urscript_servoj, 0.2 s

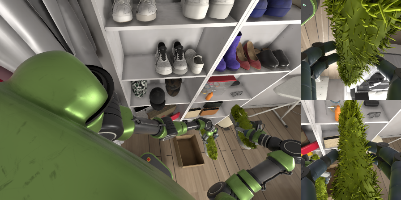R joints 17 14 103 53 -108 34, 638 -234 1171, 73 30 -61, 55 -78 28, 44, tips 0 -29 145, 12 30 146, -12 34 146. L joints -32 31 38 48 -31 149, 548 -186 897, -18 -38 -91, 80 -59 9, 46, tips 0 33 144, 12 -32 146, -12 -27 146. Torso joints 816. Camera 89 44 1808, 41 36 -84, 65 -76 0
servoj([0.3015, 0.2481, 1.8056, 0.9312, -1.8935, 0.5949]) # right
rq_move(166) # right
set_thumb([0.000, -0.029, 0.145]) # right
set_index([0.012, 0.030, 0.146]) # right
set_middle([-0.012, 0.034, 0.146]) # right
servoj([-0.5541, 0.5337, 0.6642, 0.8340, -0.5350, 2.6065]) # left
rq_move(162) # left
set_thumb([0.000, 0.033, 0.144]) # left
set_index([0.012, -0.032, 0.146]) # left
set_middle([-0.012, -0.027, 0.146]) # left
set_torso([0.816])

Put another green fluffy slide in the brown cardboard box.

servoj([0.3011, 0.2474, 1.8085, 0.9315, -1.8947, 0.5961]) # right
rq_move(196) # right
set_thumb([0.000, -0.005, 0.137]) # right
set_index([0.012, 0.009, 0.140]) # right
set_middle([-0.012, 0.019, 0.142]) # right
servoj([-0.5786, 0.6006, 0.5767, 0.7418, -0.5785, 2.6596]) # left
rq_move(192) # left
set_thumb([0.000, 0.012, 0.139]) # left
set_index([0.012, -0.016, 0.142]) # left
set_middle([-0.012, -0.005, 0.139]) # left
